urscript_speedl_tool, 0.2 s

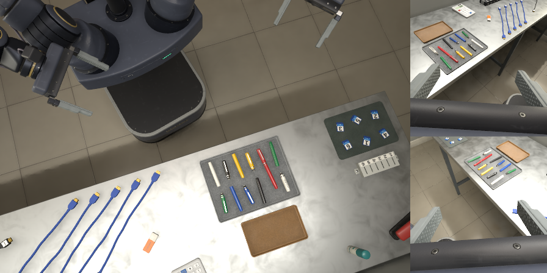R -261 691 257, 79 57 -22, -25 -2 -97, 110. L 240 702 415, -45 48 -75, -87 -5 49, 110. Base. Camera 1011, 0 98 20, 100 0 0

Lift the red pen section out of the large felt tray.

speedl(in_tool([-0.006, -0.007, -0.015, 0.00, 0.01, -0.01]), a=5) # right
rq_move(0) # right
speedl(in_tool([0.005, 0.018, -0.006, 0.00, 0.00, 0.00]), a=5) # left
rq_move(0) # left
set_base([0.059, 0.016, 0.05])
